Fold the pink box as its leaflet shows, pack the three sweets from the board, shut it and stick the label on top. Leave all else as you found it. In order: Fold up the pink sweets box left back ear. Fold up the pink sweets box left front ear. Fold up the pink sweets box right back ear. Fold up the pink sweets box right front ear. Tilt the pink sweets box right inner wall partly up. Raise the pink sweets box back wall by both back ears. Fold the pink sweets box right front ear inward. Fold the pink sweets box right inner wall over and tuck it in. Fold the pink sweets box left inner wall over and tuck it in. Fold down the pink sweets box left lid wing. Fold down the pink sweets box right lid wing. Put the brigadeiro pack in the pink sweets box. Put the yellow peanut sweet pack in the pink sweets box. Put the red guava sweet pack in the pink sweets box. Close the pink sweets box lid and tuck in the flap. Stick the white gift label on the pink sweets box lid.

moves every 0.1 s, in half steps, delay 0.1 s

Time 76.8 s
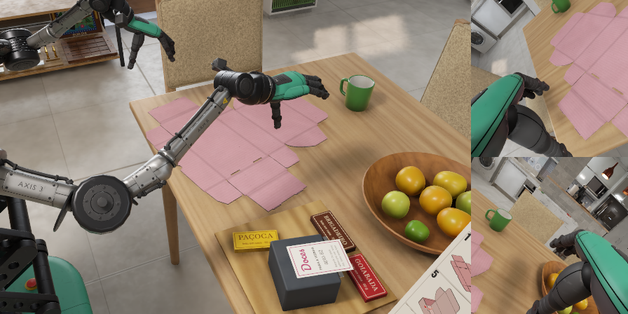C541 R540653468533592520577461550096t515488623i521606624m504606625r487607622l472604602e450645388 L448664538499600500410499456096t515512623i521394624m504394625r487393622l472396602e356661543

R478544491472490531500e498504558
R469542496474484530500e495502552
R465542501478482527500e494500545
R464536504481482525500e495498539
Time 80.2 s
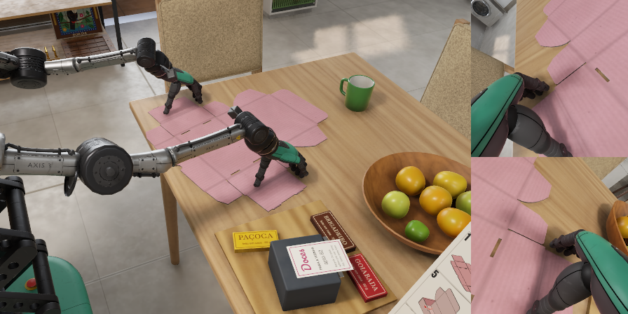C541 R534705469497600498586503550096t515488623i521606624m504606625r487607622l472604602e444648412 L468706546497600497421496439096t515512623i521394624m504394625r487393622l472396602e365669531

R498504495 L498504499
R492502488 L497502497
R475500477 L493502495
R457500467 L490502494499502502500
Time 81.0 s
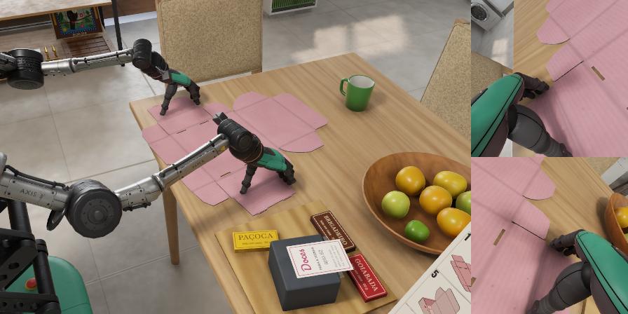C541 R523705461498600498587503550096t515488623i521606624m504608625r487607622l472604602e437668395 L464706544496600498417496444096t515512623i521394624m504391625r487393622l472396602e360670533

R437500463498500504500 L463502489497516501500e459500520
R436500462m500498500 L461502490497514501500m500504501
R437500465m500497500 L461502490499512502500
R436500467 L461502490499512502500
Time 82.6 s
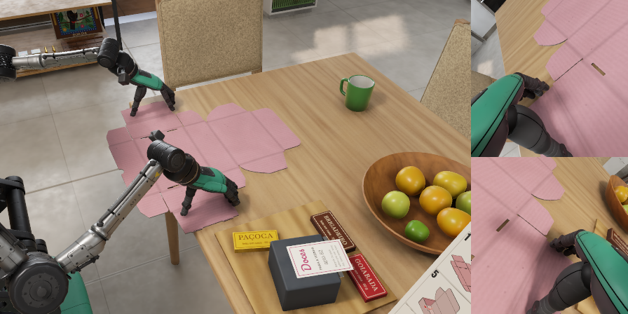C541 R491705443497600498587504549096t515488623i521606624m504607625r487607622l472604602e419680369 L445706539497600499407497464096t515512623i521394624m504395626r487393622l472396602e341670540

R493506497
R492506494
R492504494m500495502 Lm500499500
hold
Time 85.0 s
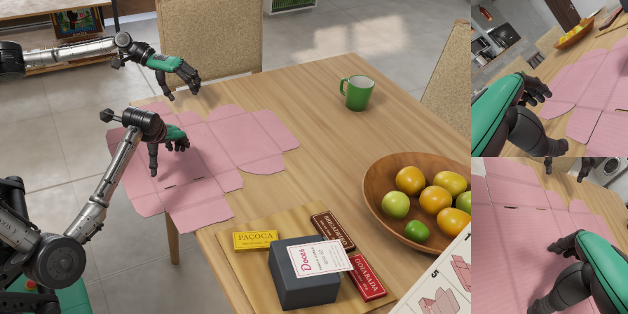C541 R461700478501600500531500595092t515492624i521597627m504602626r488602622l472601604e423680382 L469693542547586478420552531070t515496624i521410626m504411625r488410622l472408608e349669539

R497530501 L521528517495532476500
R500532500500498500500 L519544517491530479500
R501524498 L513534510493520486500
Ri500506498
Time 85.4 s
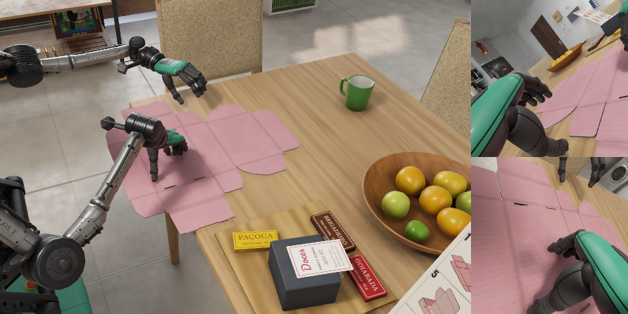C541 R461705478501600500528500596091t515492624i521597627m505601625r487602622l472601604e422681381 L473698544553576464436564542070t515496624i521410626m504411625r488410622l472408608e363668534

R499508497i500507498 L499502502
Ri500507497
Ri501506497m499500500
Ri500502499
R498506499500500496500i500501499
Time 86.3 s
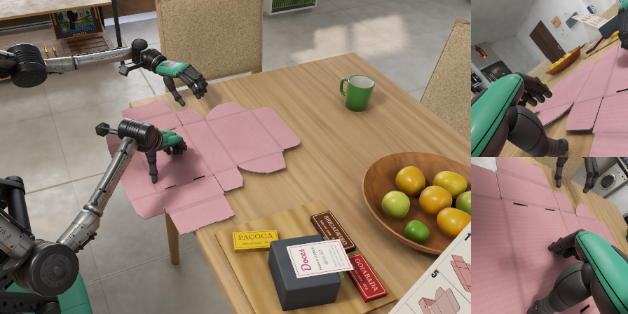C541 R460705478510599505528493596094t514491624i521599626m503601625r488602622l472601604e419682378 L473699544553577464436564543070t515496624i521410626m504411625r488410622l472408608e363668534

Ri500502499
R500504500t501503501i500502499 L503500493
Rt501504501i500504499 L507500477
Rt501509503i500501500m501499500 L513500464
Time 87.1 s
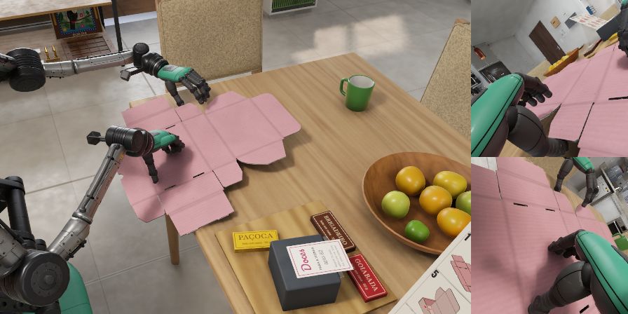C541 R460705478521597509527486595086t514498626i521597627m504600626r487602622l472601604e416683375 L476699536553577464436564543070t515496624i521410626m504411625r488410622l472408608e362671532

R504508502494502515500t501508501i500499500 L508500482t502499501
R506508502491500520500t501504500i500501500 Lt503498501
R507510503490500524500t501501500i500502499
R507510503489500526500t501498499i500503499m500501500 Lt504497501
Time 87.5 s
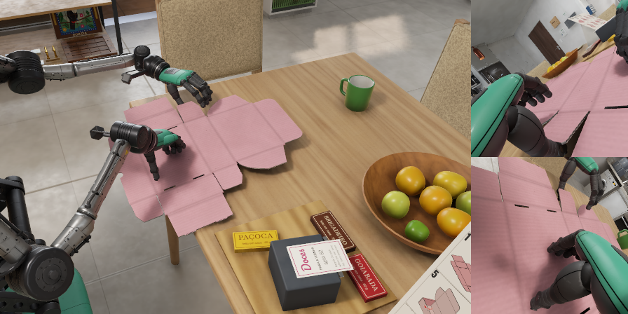C541 R460705479511599504528493596079t514503627i521595627m504598625r488602622l472601604e420682379 L477699533553577464437564543072t512498624i521410626m504411625r488410622l472408608e363671531

R506512500489500526500t501497499i500504499m500502500 Lt504497501
R504512500491500520500t501495499 Lt503498501
Rt501494499m500503500 Lt502498500
R501512498496500505500t500492499i500503499m500504501
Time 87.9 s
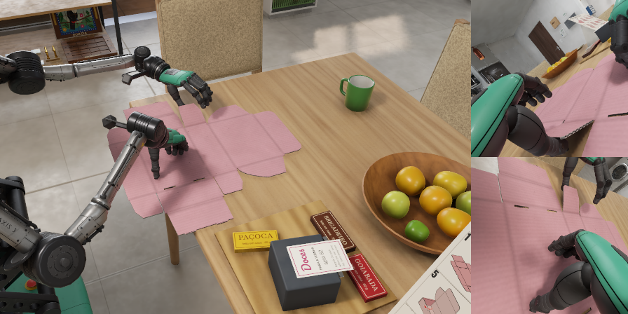C541 R461704479498600499528501596083t515500626i521599626m504598624r487602622l472601604e423681383 L477699532553577464437564543070t516495625i521410626m504411625r488410622l472408608e363672530

Rm500505501
Rm500506501
Lt501500500
Rm500507501
Rm500508501 Lt500501500
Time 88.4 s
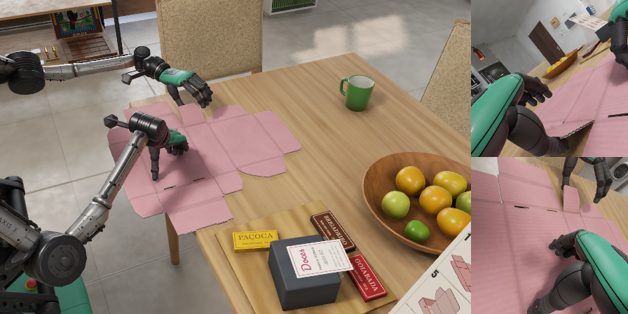C541 R461704479497600500528501596093t515492624i521601625m504598625r487602622l472601604e423680383 L477699532553577464437564543069t516495625i521410626m504411625r488410622l472408608e363672530

hold
Rm500509501
Rm500510501
hold
Rm500511500 L504498502501500503500t499500500i500502500m500503500r500503500l500506501
Rm500511500 L515484495508504512500i500504500m500505500r500505500l500507501
Rm500512500 L527468487513508521500i500504500m500505500r500505500
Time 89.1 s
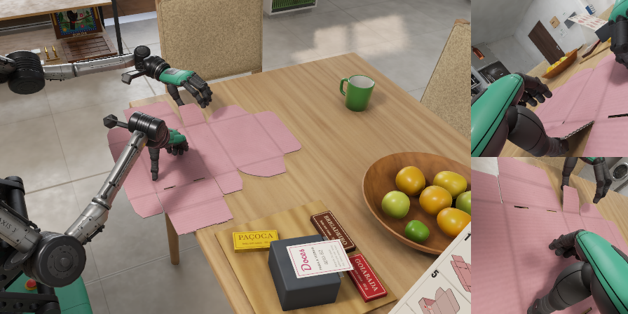C541 R461704479497600500528501596095t515492624i521601625m504602625r487602622l472601604e423681383 L478698532551579465435561545068t515496624i521412625m504413625r488413622l472414609e364670531

L531460474517506522500i500505500m500504500r500504500
Rm501505500 L526464459519502523500t500497500i500501500m500501500r500504500l500502500
L526474448517500522500t501485500i500505500m500502500
Rm500502500 L528486444515498521500t502473498i500511499m500505499r500502500
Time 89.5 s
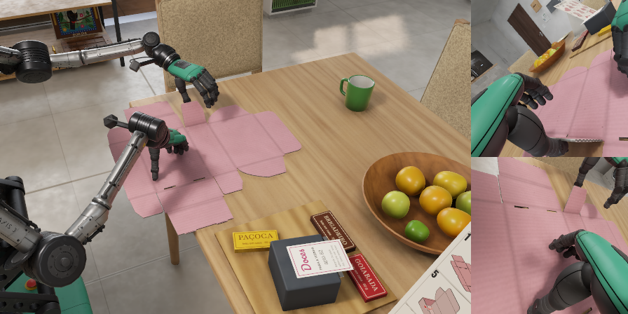C541 R461704479497600500528501596096t515492624i521601625m504606625r488602622l472601604e423681383 L483691525536590474428544553062t515494625i521416626m504417625r488418622l472417609e370663534

Rm500501500 L528502443514500519500t502466495i500516499m500508499
Rm500500501 L530512445514500519500t500504500i500497500m500499500r500499500l500498500
Rm501499501 L528526449514500519500t499518501e541476480
Rm501498501 L526536454514500519500t499525502
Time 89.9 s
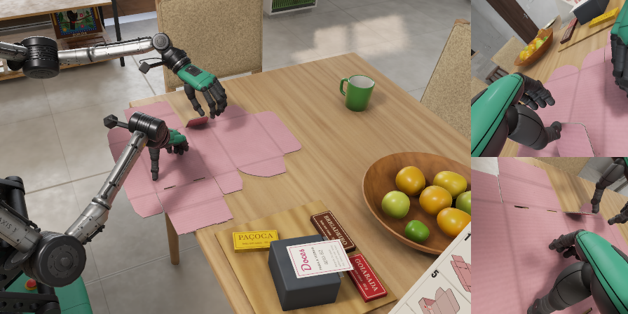C541 R461704479497600500528501596096t515492624i521601625m504606625r487602622l472601604e423680383 L488693514523596483423529556047t515482624i521421625m504419625r488418622l472415609e378659531

Rm500497501 L520546463511500515500t500515500
L515548469510500513500t500509499
Rm500496501 L510534482t501504499
Rm500495501 L503510497t501500500
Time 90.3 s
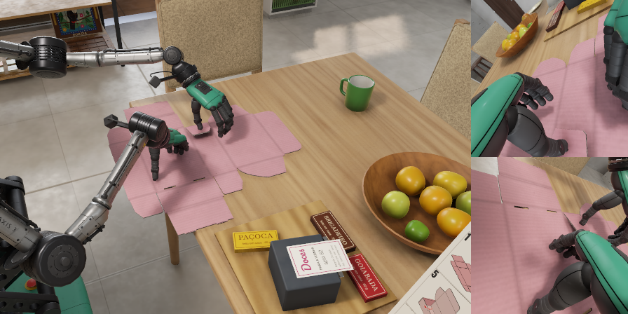C541 R461704479497600500528501596096t515492624i521601625m504605625r487602622l472601604e423680383 L491701508514598490421518558064t514497624i521418625m504418625r488418622l472415609e383657526

L494480515t501497500
Rm500494501 L488456530500500500500t501495500
Rm501493501 L483448541t500495500
Rm501493502 L481450546t500495500
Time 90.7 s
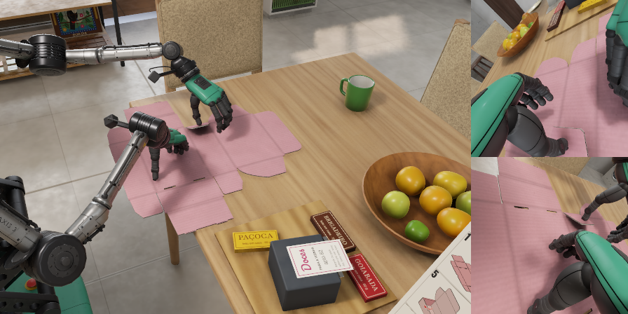C541 R461705479497600500528501596096t515492624i521601625m504605624r487602622l472601604e423680383 L489695513514599490420517558060t515493624i521418625m504418625r488418622l472415609e382656529

Rm501492502 L476440542497500497500t500496501
Rm500491502 L467432536494500493500
Rm500491502 L439454537491500490500
Rm500490502 L411486541488500486500t500499500
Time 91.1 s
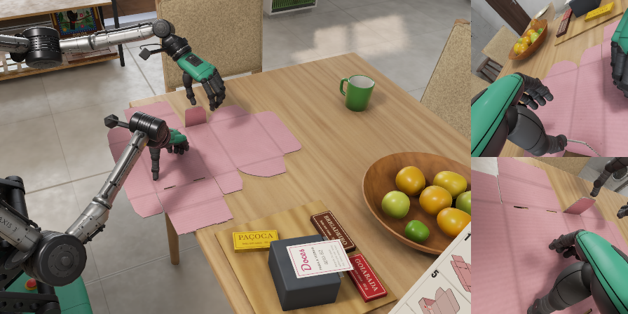C541 R461704479497600500528501596096t515492624i521601625m504605625r487602622l472601604e423680383 L482683521519597487421523557057t515489625i521418625m504417625r488417622l472415609e374656537

L393508542487500484500e375540550
Rm500489502 L389512536487500484500e370530541
L387514526486500486500
Rm501489501 L387516516486502486500
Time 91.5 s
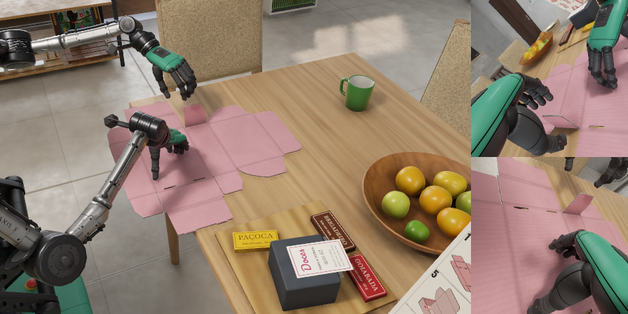C541 R461704480497600500528501596095t515492624i521601625m504604625r487602622l472601604e423680383 L460684528530593479425537555056t515489625i521418625m504417625r488417622l472415609e347662545

Rm501488501 L388524503486502486500
L392532489488500486500
L396540480491500490500
Rm500489502 L402550474492500492500
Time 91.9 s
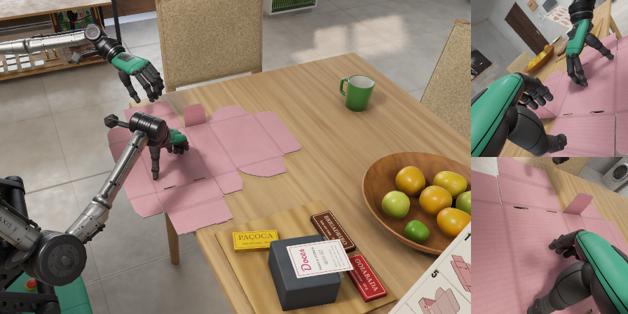C541 R461704480497600500528501596095t515492624i521601625m504602625r487602622l472601604e423680383 L438690526539588473429548552056t515489625i521418625m504417625r488417622l472415609e321663545

L418562472490502492500
L438572472490502492500
L467568469492500492500e469528461
L495556465495500496500
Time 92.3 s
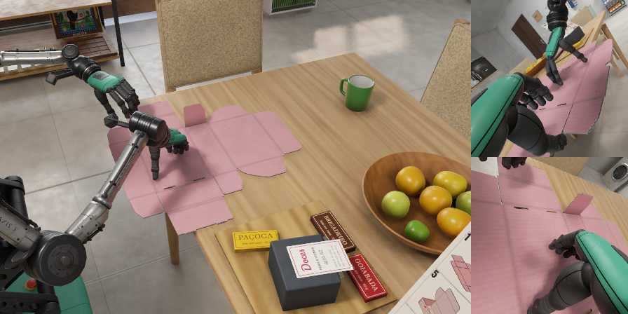C541 R461704480497600500528501596095t515492624i521601625m504602625r487602622l472601604e423680383 L425702520545584468433555549056t515489625i521418625m504417625r488417622l472415609e308667537

L511530459494500493500
Rm501489501 L517502455491500490500
L513472469
L510450482502500501500t500499500
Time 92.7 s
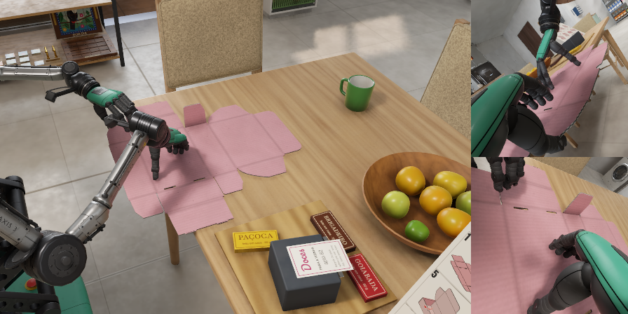C541 R461704480497600500528501596092t515492624i521601625m504596625r487602622l472601604e423680383 L428703512549579464436561547057t515490624i521418625m504417625r488417622l472415609e308672533

L511442483509500510500
Rm500496501 L515446474511500515500
Rm500497501 L520456463512500518500t500498500
Rm500498502 L524466454514500519500
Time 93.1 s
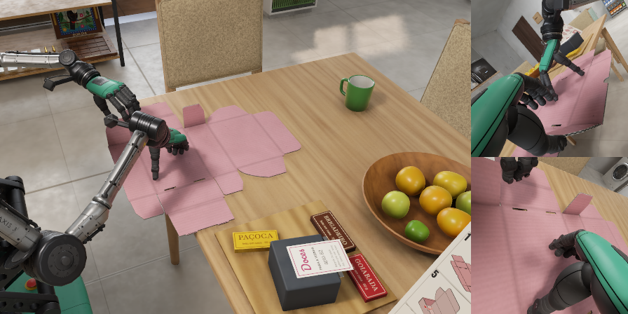C541 R461704479497600500528501596092t515492624i521601625m504596625r487602622l472601604e423680383 L430693507541586470430551551057t515490624i521418625m504417625r488417622l472415609e312663542

Rm500499502 L527478446514500519500
Rm500500502 L528490444514500519500t500497500
Rm500501501 L529502445512500518500
Rm500502501 L529512447512500518500
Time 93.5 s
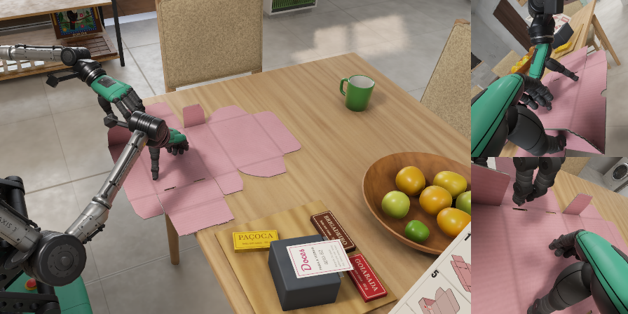C541 R461704479497600500528501596092t515492624i521601625m504597626r487602622l472601604e423680383 L434691498530593478425538555056t514489624i521418625m504417625r488417622l472415609e321663545

L527524451512498518500
Rm500503501 L523532455513498516500
Rm500504501 L520544463511500515500t501498500
Rm500505500 L516546472510500513500
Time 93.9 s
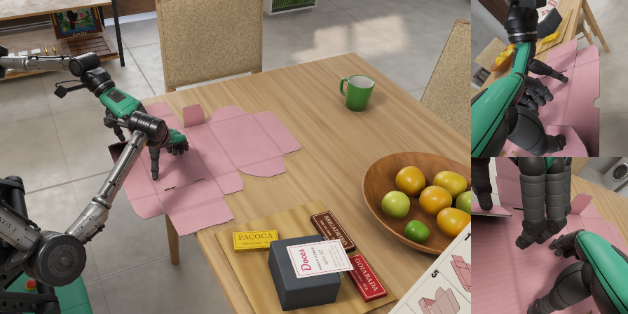C541 R461704479497600500528501596092t515492624i521601625m504597626r487602622l472601604e423680383 L439698488517598487421522557056t514488624i521418625m504417625r488417622l472415609e337670540

L511532483506500507500
Rm500506500 L504510495
L495482513t501499500
Rm500507501 L489460526500500500500
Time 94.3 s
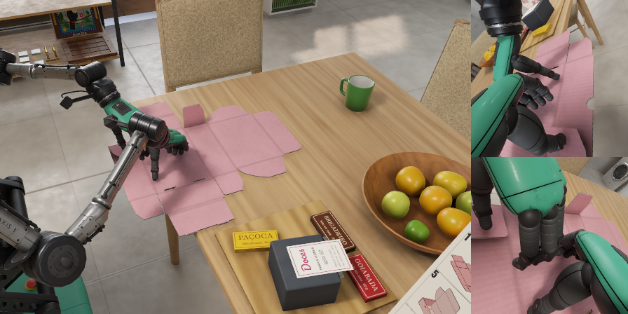C541 R461704479497600500528501596093t515492624i521601625m504598625r487602622l472601604e423680383 L440700486514598490420518558054t515487624i521418625m504417625r488417622l472415609e339672539

L486456540
Rm500508500 L484458543t501501500
L488442534t500501500
Rm500509500 L492426518
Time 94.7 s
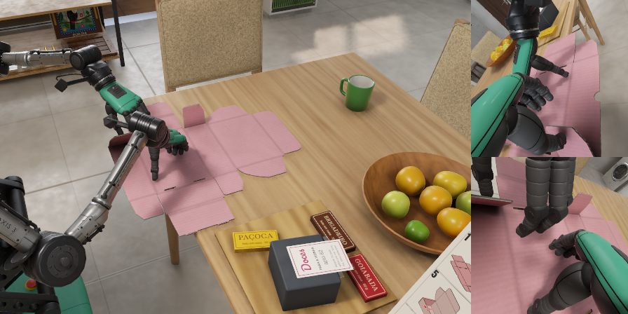C541 R461704479497600500528501596093t515492624i521601625m504599625r487602622l472601604e423680383 L437690494515598490420518558055t516488624i521418625m504417625r488417622l472415609e336666544

L500444506t499501500
Rm499510500 L501478503
L502498501499500502500
Rm499511500
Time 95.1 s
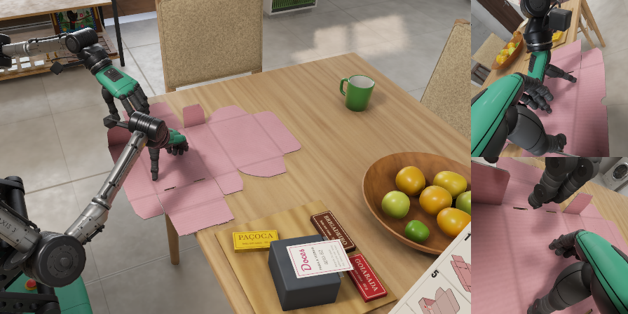C541 R461704479497600500528501596094t515492624i521601625m504601625r487602622l472601604e423680383 L436683494514598490420517558055t515488624i521418625m504417625r488417622l472415609e338664545

Rm500509500
hold
Rt500501500i500499500 Lt500501500r500499500
R512492492t500506500i500494500m500496500r500494500l500496502 L513500499501498503500t500507500i500494500m500494500r500493500l501497500
R529460482t500512500i500488500m500489500r500488500l501491504 L532500496502494505500t500512500i500488500m500488500r500488500l501493499
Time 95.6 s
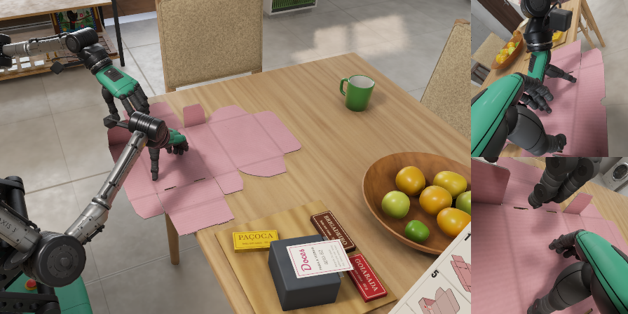C541 R461704479497600500528501596094t515493624i521600625m504604625r488602622l472601604e423680383 L436683494514599490420517558056t515489624i521417625m504417625r488417622l472415609e339664545

R560446471t500510500 L547500492504490506500t500516500i500485500m500484500r500484500l501490497
R583460463t500504500i500496500m500490500r500495500l500497501 L548500488506488507500t500513499m500487500r500487500l500489496
R595480460500500500500t500502500i500499500r500498500l500498501 L548498488505488509500t500508500i500494500l499492496
R599486461503500499500t500505500i500498500m501500500 L548498490505486509500i500496500
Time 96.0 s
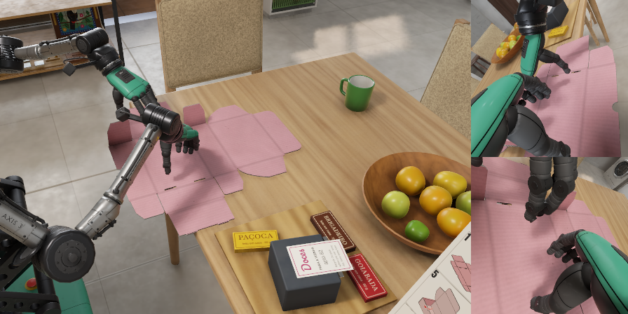C541 R474696473496600498528503596073t515503625i521590626m504591625r488591622l472593608e430675383 L445683493510599494416511553090t515506624i521402625m504400625r488399622l473404607e351666542

R589488464512498496500t500510500i500495500m500501500 L545500491507484509500
R571488465526494494500t500502500i500499500m500498500 L538500492506482511500
R555490467534492491500t500496500i500502500m500498500 L527510492507486509500
R547490470537492489500 L515524495504490506500
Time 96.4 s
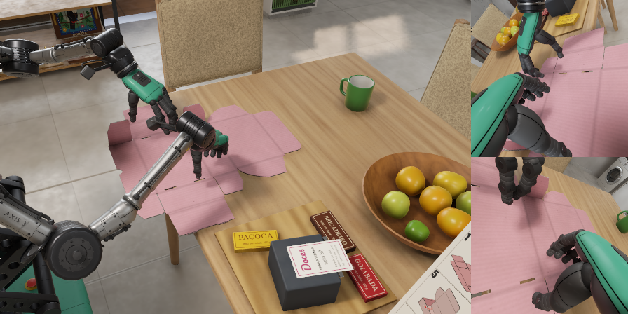C541 R489694467497600507526494596064t515510625i521587625m504591625r488590622l473592608e432672381 L453683492503600498410504544094t515508624i521398625m504399625r488398622l473402606e360665538

R542490472536492491500i500501500 L504544500503494503500
R541490474536492491500 L500558500
R541494476536492491500 L500566500
R537496479536490491500 L500566500
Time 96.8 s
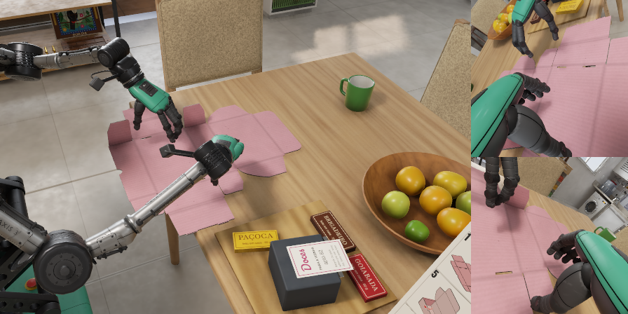C541 R500691462503594535518465592070t515504625i521589625m504590625r488590622l473591608e429674377 L455693491500600500408499540094t515508624i521398625m504399625r488398622l473402606e360668536

R536498481537490489500 L500556500
R539498484537492489500 L498540499
R542518487529494493500 L500530500
R544544494519496495500 L499528502
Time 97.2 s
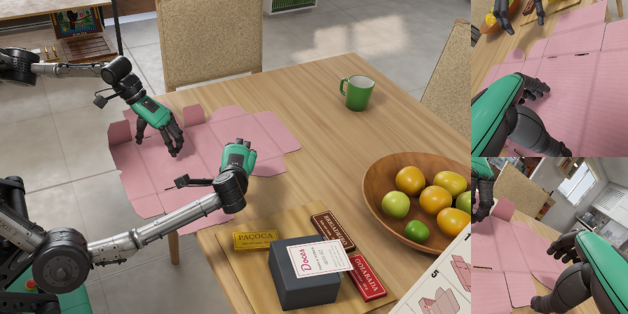C541 R508690459506581558510441580070t515504625i521589625m504590625r488590622l473591608e430674381 L455703491500600500408500540094t515508624i521398625m504399625r488398622l473402606e357671534

R533548499510498498500 L500522500
hold
R504504500
Lm500499501
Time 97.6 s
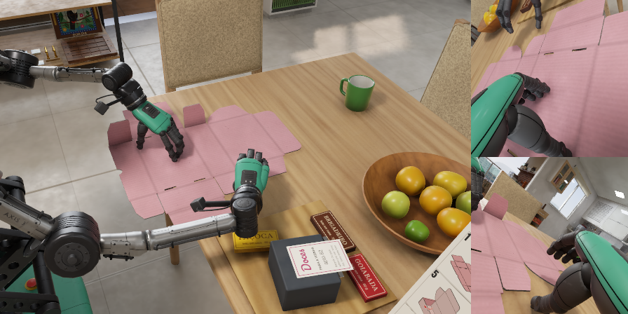C541 R513697459506577564507436576070t515504625i521589625m504590625r488590622l473591608e433672385 L455706491501600500408500540094t515508624i521398625m504400625r488398622l473402606e357671534

Lt500499500m500499501
hold
L496506498502498494500
L494506498509498484500m500498500
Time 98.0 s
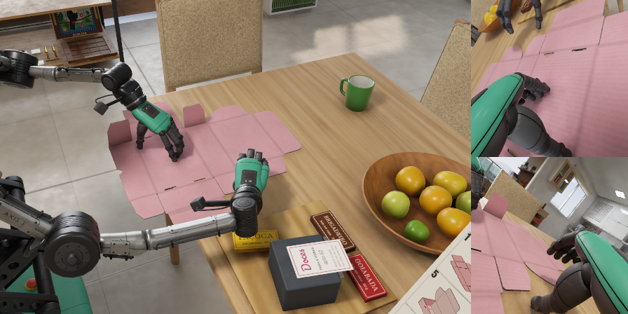C541 R513697459506577564508436577070t515504625i521589625m504590625r488590622l473591608e433672385 L455706491502600501408502540094t515508624i521398625m504400625r488398622l473402606e356672534

L493506497513500475500m500498500
L491506496513500473500t501498501
L493506497509500478500
L496506498
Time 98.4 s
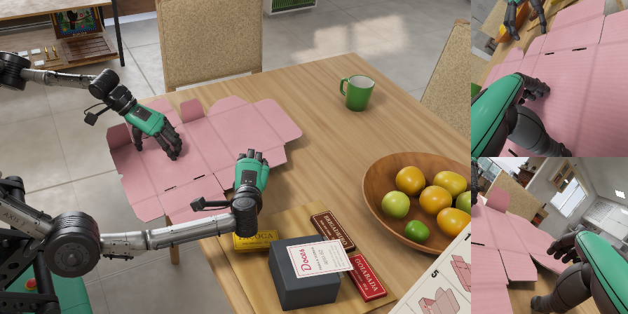C541 R513697459506577564508436577070t515504625i521589625m504590625r488590622l473591608e433672385 L454706491519598509409514540095t514508624i521398625m504398625r488398622l473402606e349674534

R496500509
R489500521 Lt502498500
R482500532
R482500533
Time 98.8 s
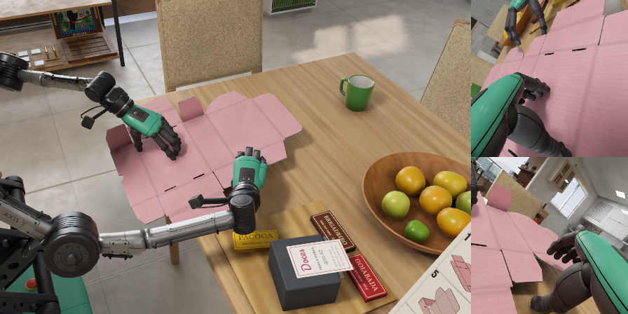C541 R512697461506577563508436577070t515504625i521589625m504590625r488590622l473591608e432673386 L454706491520597510410515540095t514508624i521398625m504398625r488398622l473402606e349674534

R482500533501500498500 Lt503498501m500501500
R482502533
R487500527 L502506501498500506500
L503506503494500515500t503497501
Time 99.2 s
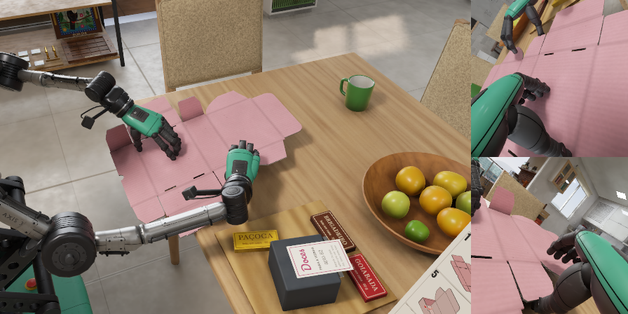C541 R508697468507577564507436577072t512502624i521589625m504590625r488590622l473591608e430675388 L454706491519598509409514540096t515510624i521398625m504399625r488398622l473402606e349674534

Rt504503500 L506506502489500521500
R498500504 L506508502488500523500t502495502m500500501
Rt505503501 L506508502487500525500
R499500502t504503501 L505510504489500526500t502494502
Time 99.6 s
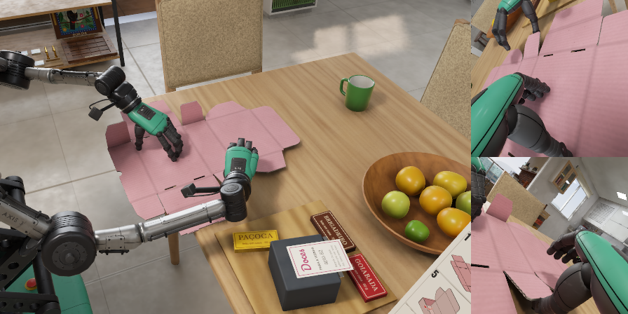C541 R508697469507577564507436577070t514504624i521589625m504590625r488590622l473591608e429675388 L455706491504600502408503540096t515510624i521398625m504399625r488398622l473402606e355672534

Rt503502501 L503510503491500520500t500494501i500503500m500501500
Rt503502500 Lt499492502i500505501m500502500
Lt498503499i500499500m500499501
L497514501
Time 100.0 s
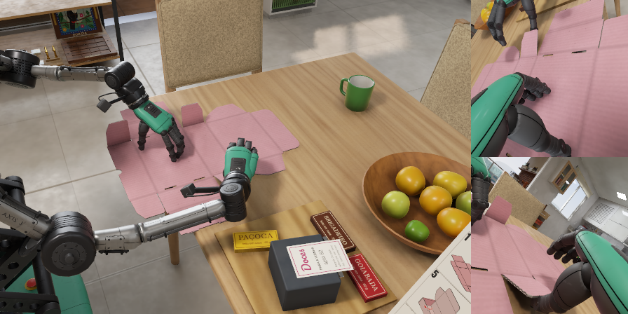C541 R508697469507577564507436576069t516505624i521589625m504590625r488590622l473591608e429675388 L455706491498600498408499540087t515503626i521401626m504400624r488398622l473402606e358671534

Lt500506498
R501488507493498501500t499500500i500496500m500495500r500495500l500495501 Lt500503499m500498501
R503472519480496502500 L497516501t500501500
R499460534471496503500i500496500m500495500r500495500l500495500
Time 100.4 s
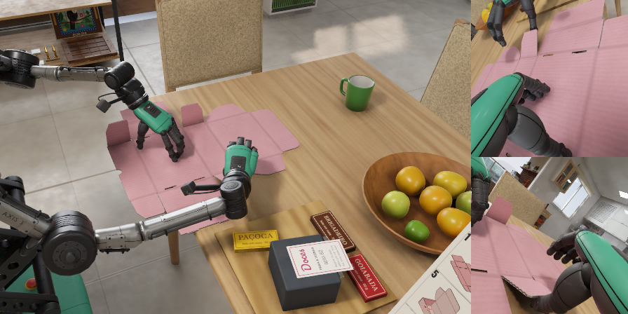C541 R507695470505580559506441580066t516505624i521586625m504586625r488586622l473587609e431674388 L455706491498600498408499540094t515508624i521398626m504400625r488398622l473402606e358671534

R490462544471498503500t500502500i501500500m499500500r500495500l500496500 Lm500497502
R480470552472500504500t500511500i500496500m500499500
R477482555473500502500t501524498i500490499m500496499
R475496559476500501500t502535495i499484499m500492499
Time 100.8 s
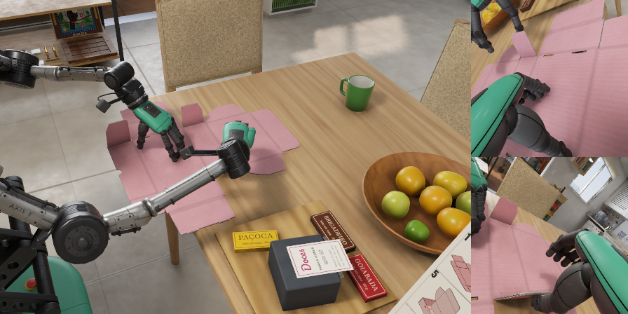C541 R504689479503591542506458591054t515513624i521581625m504584625r488581622l473583609e436669392 L455706491499600498408500540094t515508624i521398626m504400625r488398622l473402605e358671534

R477508560478500501500t502526495i500488499 Lm500496501
R480520557478502501500t499485501i500507500m500502500r500502500l500502500
R483532551478500501500t499471503m500504501
R484544543480500502500t499468502i500510501
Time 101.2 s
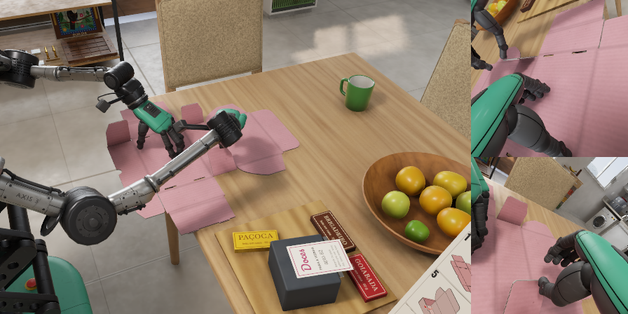C541 R499693490502596526507474596048t515517624i521579625m504581625r488583622l472585609e438665400 L455706491499600498408500540094t515508624i521398626m504400625r488398622l473402605e358671534

R487550536482500501500t500481499 Lm500496501
R493542523487500501500t500490499 Lm500495501
Rt500497500
R505492493t501502501
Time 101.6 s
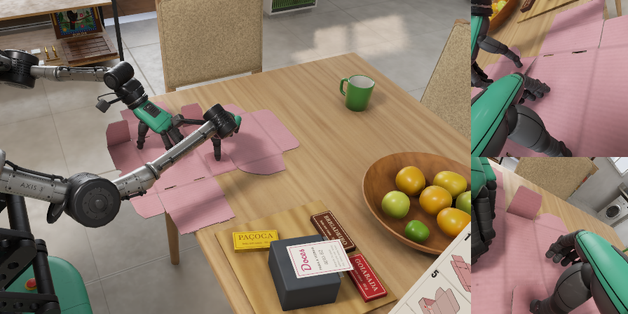C541 R497700495501599517507483598068t514499623i521582626m504582625r488583622l472585609e438663405 L455706491499600498408500540094t515508624i521398626m504399625r488398622l473401605e358671534

R511464479t501505501
R519450465t501506501
R525450456t500507500
R522446453502500501500t500507500 Lm500494501
